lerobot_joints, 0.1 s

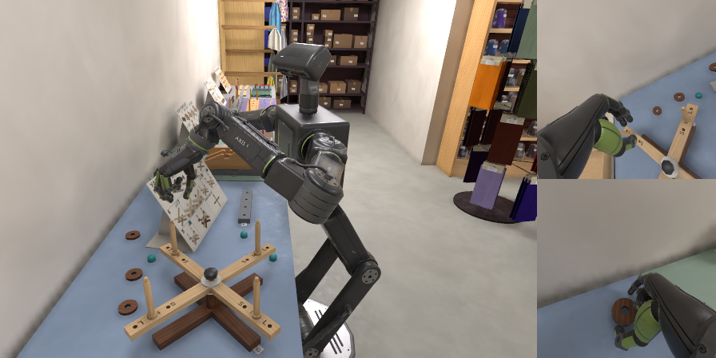R joints 64 62 -99 55 -129 18 -77, 575 -582 17, 42 25 -87, 50 -86 0, 40, tips 15 9 116, 15 84 117, 6 43 75, -10 40 66, -22 39 60. L joints 101 65 -73 117 77 -89 50, 461 269 372, 0 1 -100, -100 1 0, 22, tips 15 -28 124, 24 -66 125, 6 -66 125, -10 -41 66, -21 -39 60. Torso joints 462. Base. Camera 438 1068 772, -23 -88 -42, -97 25 1
{"right_j1.pos": 63.6, "right_j2.pos": 61.8, "right_j3.pos": -99.5, "right_j4.pos": 55.1, "right_j5.pos": -129.1, "right_j6.pos": 17.7, "right_j7.pos": -77.1, "right_grip.pos": 41, "right_thumb_x.pos": 14.8, "right_thumb_y.pos": 9.2, "right_thumb_z.pos": 115.7, "right_index_x.pos": 15.2, "right_index_y.pos": 84.2, "right_index_z.pos": 116.7, "right_middle_x.pos": 6.1, "right_middle_y.pos": 43.3, "right_middle_z.pos": 74.6, "right_ring_x.pos": -10.3, "right_ring_y.pos": 40.1, "right_ring_z.pos": 65.6, "right_little_x.pos": -21.8, "right_little_y.pos": 38.9, "right_little_z.pos": 59.6, "left_j1.pos": 100.7, "left_j2.pos": 65.0, "left_j3.pos": -72.6, "left_j4.pos": 117.1, "left_j5.pos": 77.3, "left_j6.pos": -89.0, "left_j7.pos": 50.1, "left_grip.pos": 23, "left_thumb_x.pos": 15.2, "left_thumb_y.pos": -28.2, "left_thumb_z.pos": 124.3, "left_index_x.pos": 23.6, "left_index_y.pos": -65.7, "left_index_z.pos": 125.2, "left_middle_x.pos": 6.5, "left_middle_y.pos": -65.6, "left_middle_z.pos": 125.3, "left_ring_x.pos": -9.9, "left_ring_y.pos": -40.5, "left_ring_z.pos": 66.4, "left_little_x.pos": -21.2, "left_little_y.pos": -38.7, "left_little_z.pos": 59.9, "t1.pos": 462.1, "forward.pos": 0.0, "left.pos": 0.0, "turn_left.pos": 0.0}

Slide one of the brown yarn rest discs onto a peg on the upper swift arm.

{"right_j1.pos": 62.5, "right_j2.pos": 60.7, "right_j3.pos": -99.2, "right_j4.pos": 53.3, "right_j5.pos": -129.5, "right_j6.pos": 16.7, "right_j7.pos": -76.5, "right_grip.pos": 42, "right_thumb_x.pos": 14.9, "right_thumb_y.pos": 9.0, "right_thumb_z.pos": 115.7, "right_index_x.pos": 15.2, "right_index_y.pos": 84.3, "right_index_z.pos": 116.7, "right_middle_x.pos": 6.6, "right_middle_y.pos": 43.1, "right_middle_z.pos": 74.6, "right_ring_x.pos": -10.3, "right_ring_y.pos": 40.1, "right_ring_z.pos": 65.5, "right_little_x.pos": -21.3, "right_little_y.pos": 39.4, "right_little_z.pos": 59.3, "left_j1.pos": 100.7, "left_j2.pos": 65.0, "left_j3.pos": -72.6, "left_j4.pos": 117.1, "left_j5.pos": 77.3, "left_j6.pos": -89.0, "left_j7.pos": 50.1, "left_grip.pos": 23, "left_thumb_x.pos": 15.4, "left_thumb_y.pos": -28.3, "left_thumb_z.pos": 124.4, "left_index_x.pos": 23.6, "left_index_y.pos": -65.7, "left_index_z.pos": 125.1, "left_middle_x.pos": 6.5, "left_middle_y.pos": -65.7, "left_middle_z.pos": 125.3, "left_ring_x.pos": -9.9, "left_ring_y.pos": -40.6, "left_ring_z.pos": 65.5, "left_little_x.pos": -20.9, "left_little_y.pos": -38.6, "left_little_z.pos": 60.0, "t1.pos": 462.2, "forward.pos": -0.1, "left.pos": 0.0, "turn_left.pos": 0.0}
